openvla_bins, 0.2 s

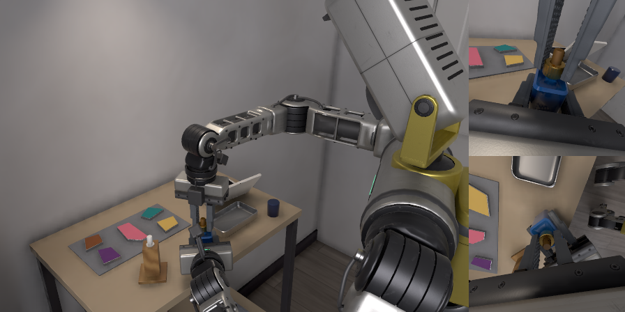R -72 157 922, -1 90 43, 96 12 -25, 24. L -74 193 954, -14 -27 95, 99 -6 13, 40. Base. Camera 627, 0 -90 -43

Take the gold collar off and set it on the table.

129 128 128 128 133 130 0 128 128 128 128 128 128 70 128 128 128
